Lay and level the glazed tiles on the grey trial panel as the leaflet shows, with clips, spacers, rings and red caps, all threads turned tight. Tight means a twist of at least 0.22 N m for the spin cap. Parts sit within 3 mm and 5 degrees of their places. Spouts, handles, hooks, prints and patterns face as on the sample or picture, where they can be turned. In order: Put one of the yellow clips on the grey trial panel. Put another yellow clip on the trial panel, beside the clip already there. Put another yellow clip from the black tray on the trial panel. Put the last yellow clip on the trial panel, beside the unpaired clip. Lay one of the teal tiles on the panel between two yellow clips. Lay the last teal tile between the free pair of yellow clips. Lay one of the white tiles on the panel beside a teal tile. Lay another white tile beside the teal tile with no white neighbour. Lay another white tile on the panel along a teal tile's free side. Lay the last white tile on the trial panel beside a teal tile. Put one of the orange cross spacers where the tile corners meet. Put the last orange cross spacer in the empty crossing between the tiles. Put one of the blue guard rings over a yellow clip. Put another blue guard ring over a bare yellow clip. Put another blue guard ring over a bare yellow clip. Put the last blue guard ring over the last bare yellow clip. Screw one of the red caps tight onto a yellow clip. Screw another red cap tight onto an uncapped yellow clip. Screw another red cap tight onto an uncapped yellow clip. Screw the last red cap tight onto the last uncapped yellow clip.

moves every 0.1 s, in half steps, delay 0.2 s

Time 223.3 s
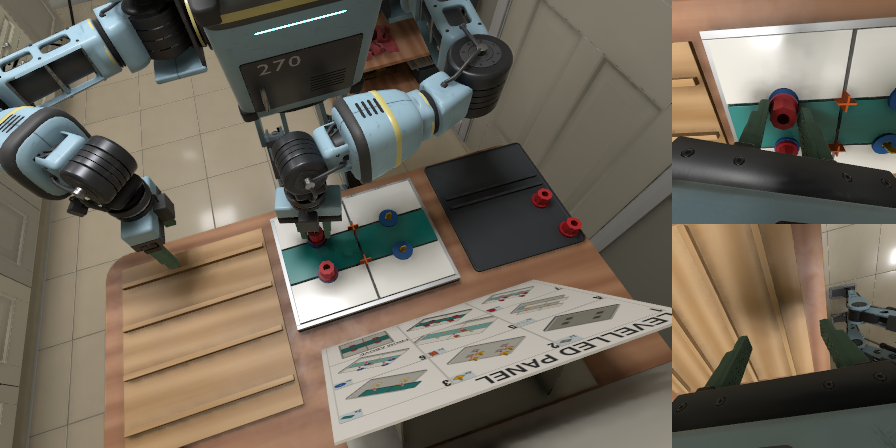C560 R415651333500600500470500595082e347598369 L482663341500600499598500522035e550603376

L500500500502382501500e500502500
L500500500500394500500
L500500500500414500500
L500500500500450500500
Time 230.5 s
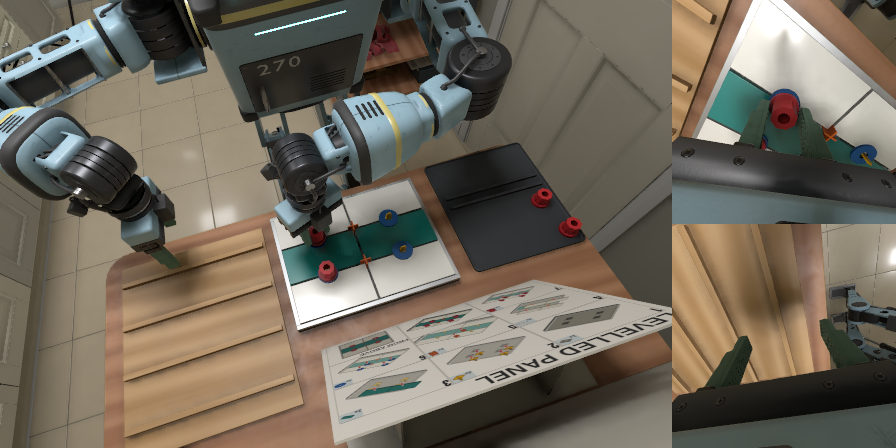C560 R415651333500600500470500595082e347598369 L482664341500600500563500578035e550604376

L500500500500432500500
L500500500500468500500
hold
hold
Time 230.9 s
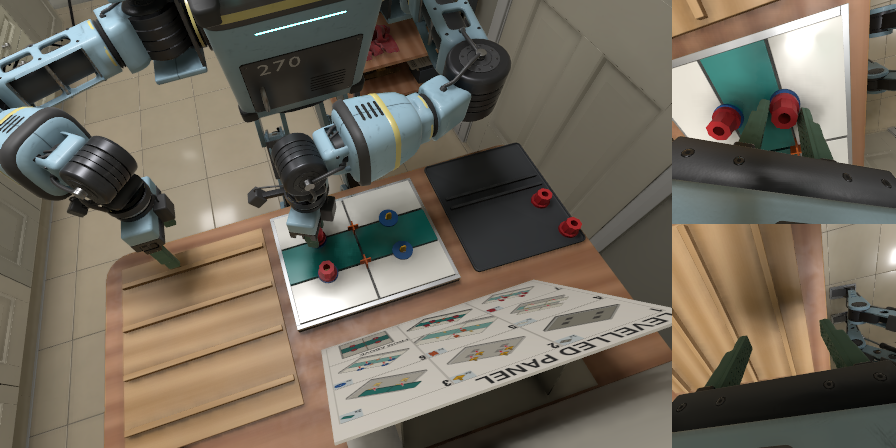C560 R415651333500600500470500595082e347598369 L482664341500600500517500599035e550605376

L500500500500500500465
hold
hold
hold
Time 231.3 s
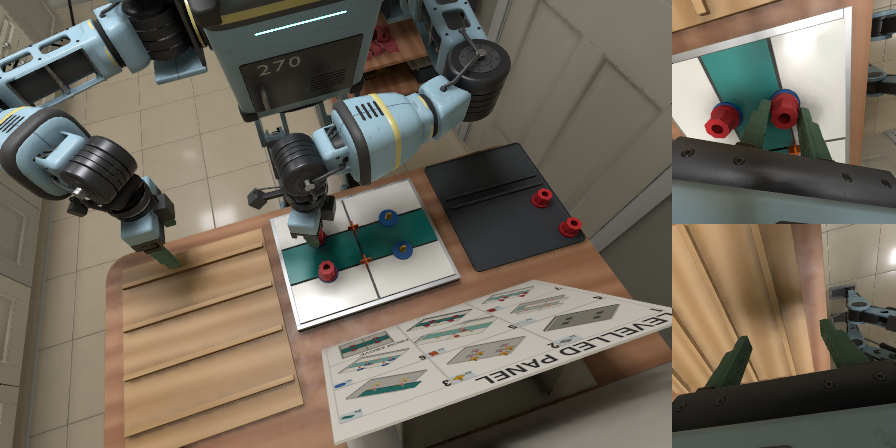C560 R415651333500600500470500595082e347598369 L482664341500600500516500599028e550605376

L500500500500506500500
L500500500500534500500
L500502500500568500500
L500502500498596499500e502492501
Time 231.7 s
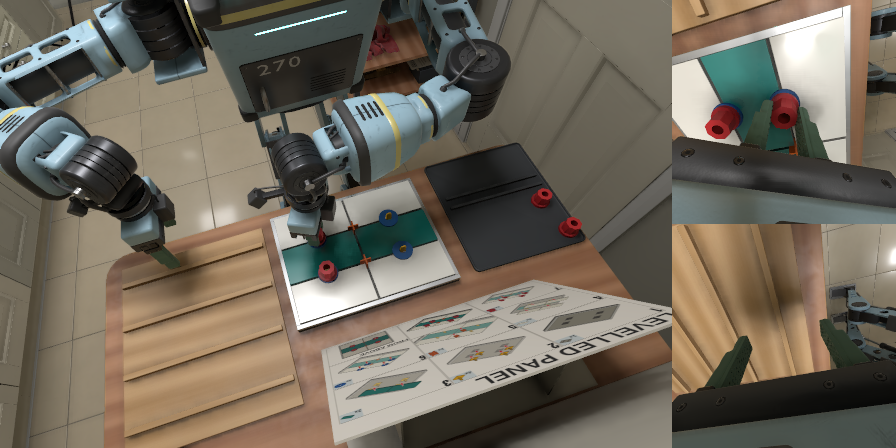C560 R415651333500600500470500595082e347598369 L482664341500600500526500597028e550605376

L500502500498612499500
L500502500500618500500
L500502500501620498500e500496500
L500502500499620498500
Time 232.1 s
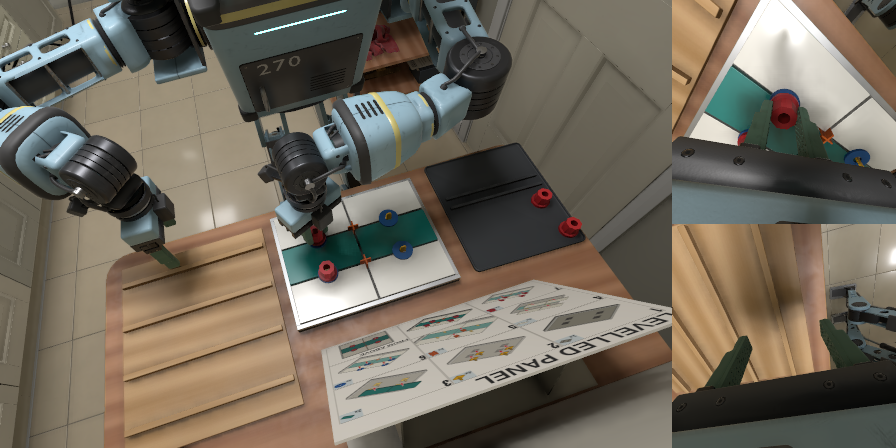C560 R415651333500600500470500595082e347598369 L482664341500600500586500551028e550604376

L500502500498620499500
L500502500500620500500e502494501
L500502500499620498500
L500502500499620498500
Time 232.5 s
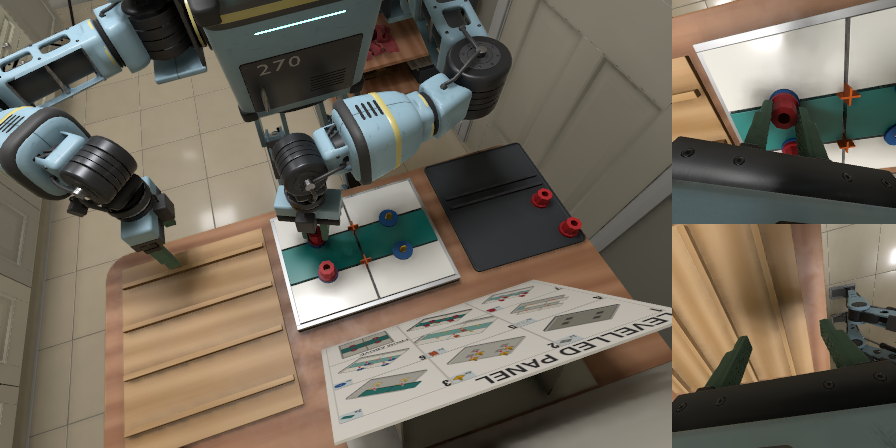C560 R415651333500600500470500595082e347598369 L482664341499600500594501465028e550603376

L500502500498622499500e502496501
L500502500498620499500
L500502500498620499500
L500502500498620499500
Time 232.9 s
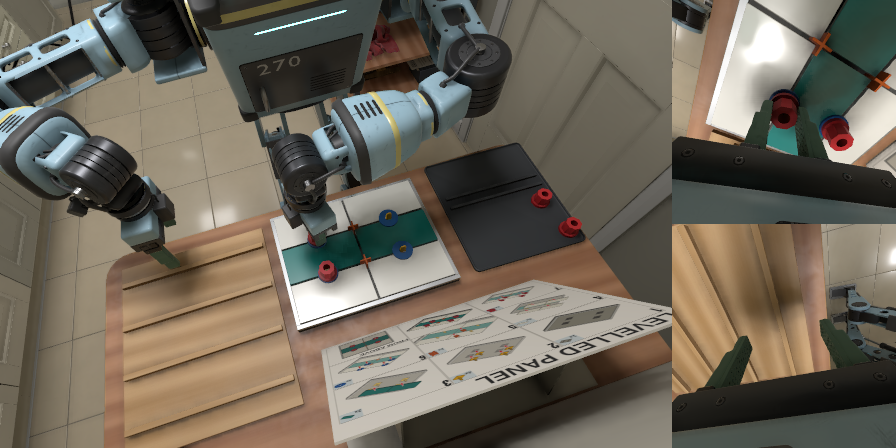C560 R415651333500600500470500595082e347598369 L482664341500600500532500405028e550602376

L500502500498620499500e499496498
L500502500498620499500
L500502500498620499500
L501502498498620499500e500496500
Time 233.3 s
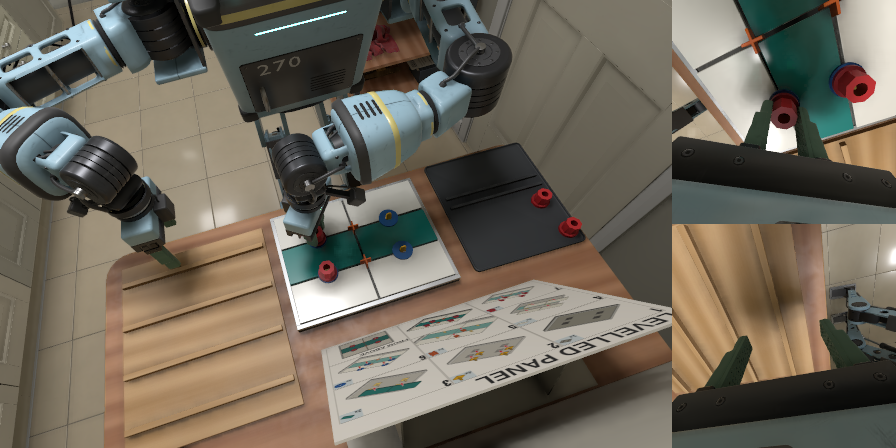C560 R415651333500600500470500595082e347598369 L482664341500600500447500415028e550602376

L501502498500620500500
L500502500498620499500
L500502500498620499500e502496501
L500502500500620500500
